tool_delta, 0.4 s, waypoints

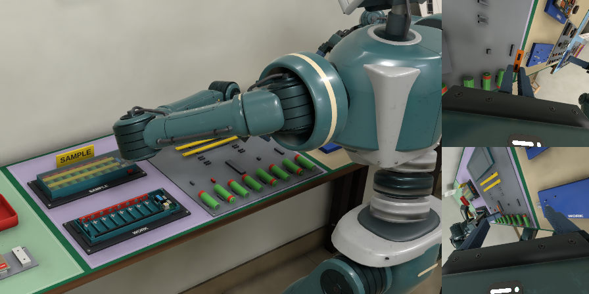R 300 773 1630, -59 75 -29, 69 66 31, 110. L 159 854 1490, 57 71 42, 57 -70 43, 11. Base. Camera 934, 2 52 86, 100 -5 0

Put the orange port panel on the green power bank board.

R480424593507486480500 L500500500500500500489 B500500500
